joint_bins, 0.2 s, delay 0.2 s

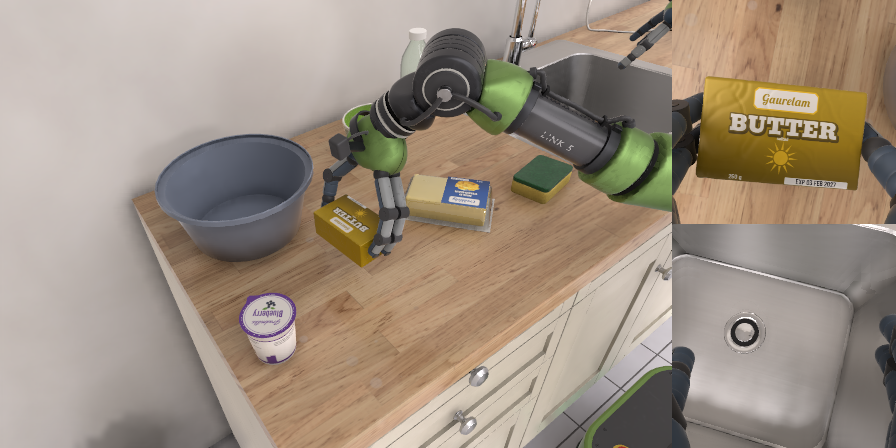R joints 14 9 106 52 -105 61, 588 -223 84, 54 16 -82, 34 -94 4, 126, tips 0 -75 146, 12 74 147, -12 74 147. L joints 42 15 101 7 -71 136, 483 628 89, -5 42 -91, 99 11 0, 94, tips 0 55 146, 12 -56 147, -12 -56 147. Torso joints 693. Camera 69 901 500, 66 -40 -64, -56 -83 -7

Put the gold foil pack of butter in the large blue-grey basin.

128 128 128 128 128 128 255 128 128 128 128 128 128 128 128 128 128 128 128 128 128 128 160 128 128 128 128 128 128 128 128 128 128
